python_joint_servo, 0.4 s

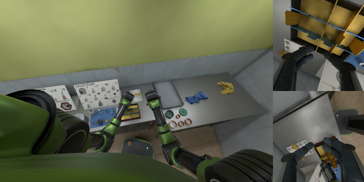R joints -31 4 106 -18 -73 -153, 492 -14 201, 0 0 -100, -100 -6 0, 26, tips 0 -22 145, 12 21 146, -12 21 146. L joints -10 -3 96 -25 -108 -42, 450 198 91, 26 -7 -96, -60 77 -22, 26, tips 0 22 145, 12 -21 146, -12 -21 146. Torso joints 818. Base. Camera 100 16 970, 53 12 -84, 22 -98 0
right.servo_j([-0.536, 0.063, 1.843, -0.310, -1.282, -2.676])
right.gripper.move(0.026)
right.move_thumb(0.000, -0.022, 0.145)
right.move_index(0.012, 0.021, 0.146)
right.move_middle(-0.012, 0.021, 0.146)
left.servo_j([-0.174, -0.060, 1.679, -0.437, -1.879, -0.741])
left.gripper.move(0.026)
left.move_thumb(0.000, 0.022, 0.145)
left.move_index(0.012, -0.021, 0.146)
left.move_middle(-0.012, -0.021, 0.146)
torso.move(0.818)
base.move(0.000, 0.000, 0.000)

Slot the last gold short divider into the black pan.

right.servo_j([-0.537, 0.060, 1.847, -0.311, -1.284, -2.674])
left.servo_j([-0.143, 0.172, 1.363, -0.172, -1.907, -0.207])
